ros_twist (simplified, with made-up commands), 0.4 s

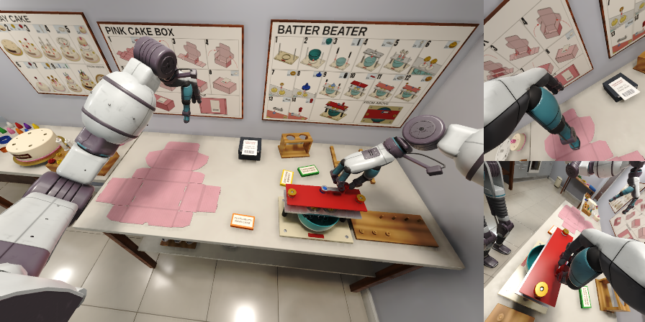R 531 -306 217, 1 1 -100, -1 100 1, 14, tips 22 39 153, 34 73 154, 8 74 154. L 741 286 347, 0 0 -100, -100 0 0, 119, tips 21 13 152, 30 -130 154, 6 -130 154. Base. Camera 104 10 749, 68 8 -73, 12 -99 0

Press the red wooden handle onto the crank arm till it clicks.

right_twist: {linear: {x: -0.001, y: 0.000, z: 0.026}, angular: {x: 0.00, y: 0.00, z: 0.00}}
right_gripper: {position: 0.000}
right_thumb: {thumb_x: 0.000, thumb_y: 0.000, thumb_z: 0.000}
right_index: {index_x: 0.000, index_y: 0.000, index_z: 0.000}
right_middle: {middle_x: 0.000, middle_y: 0.000, middle_z: 0.000}
left_twist: {linear: {x: 0.000, y: 0.000, z: 0.000}, angular: {x: 0.00, y: 0.00, z: 0.00}}
left_gripper: {position: 0.119}
left_thumb: {thumb_x: 0.000, thumb_y: 0.000, thumb_z: 0.000}
left_index: {index_x: 0.000, index_y: 0.000, index_z: 0.000}
left_middle: {middle_x: 0.000, middle_y: 0.000, middle_z: 0.000}
cmd_vel: {linear: {x: 0.000, y: 0.000}, angular: {z: 0.000}}
